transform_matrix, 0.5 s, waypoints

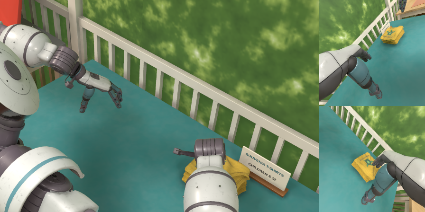R 571 -407 262, -2 -4 -100, 94 33 -3, 119, tips 21 -14 151, 30 128 154, 6 130 155. L 566 101 260, 1 -4 -100, -84 55 -3, 119, tips 21 14 152, 30 -130 154, 6 -131 154. Base. Camera -318 -859 1414, 60 45 -66, 65 -76 6
right matrix: -0.331 0.943 -0.017 0.571 0.943 0.330 -0.041 -0.407 -0.033 -0.029 -0.999 0.262; gripper: 0.119; thumb: 0.021 -0.014 0.151; index: 0.030 0.128 0.154; middle: 0.006 0.130 0.155
left matrix: -0.549 -0.836 0.007 0.566 -0.835 0.549 -0.039 0.101 0.029 -0.027 -0.999 0.260; gripper: 0.119; thumb: 0.021 0.014 0.152; index: 0.030 -0.130 0.154; middle: 0.006 -0.131 0.154
base: 0.000 0.000 0.000

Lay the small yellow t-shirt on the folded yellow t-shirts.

right matrix: -0.184 0.983 -0.007 0.548 0.983 0.184 -0.007 -0.458 -0.006 -0.008 -1.000 0.263; index: 0.030 0.130 0.154
left matrix: -0.446 -0.895 0.001 0.561 -0.895 0.446 -0.008 0.122 0.007 -0.004 -1.000 0.263; thumb: 0.021 0.014 0.151
